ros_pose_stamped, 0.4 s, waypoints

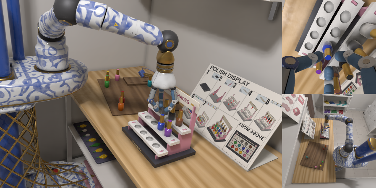R 342 -463 176, 7 0 -100, 100 0 7, 25, tips 0 -20 146, 18 10 146, -18 10 147. Base. Camera -201 -1143 626, 50 76 -42, 86 -51 10
pose: {position: {x: 0.3425, y: -0.4626, z: 0.1756}, orientation: {x: 0.706, y: 0.708, z: 0.025, w: 0.022}}
gripper: {position: 0.0251}
thumb: {thumb_x: 0.0000, thumb_y: -0.0204, thumb_z: 0.1465}
index: {index_x: 0.0179, index_y: 0.0103, index_z: 0.1462}
middle: {middle_x: -0.0179, middle_y: 0.0102, middle_z: 0.1465}
base: {forward: 0.0000, left: 0.0000, turn_left: 0.000}

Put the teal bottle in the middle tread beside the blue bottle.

pose: {position: {x: 0.3623, y: -0.3146, z: 0.2074}, orientation: {x: 0.706, y: 0.707, z: 0.018, w: 0.014}}
gripper: {position: 0.0253}
thumb: {thumb_x: 0.0000, thumb_y: -0.0208, thumb_z: 0.1460}
index: {index_x: 0.0180, index_y: 0.0103, index_z: 0.1462}
middle: {middle_x: -0.0181, middle_y: 0.0102, middle_z: 0.1465}
base: {forward: 0.0001, left: 0.0000, turn_left: 0.000}
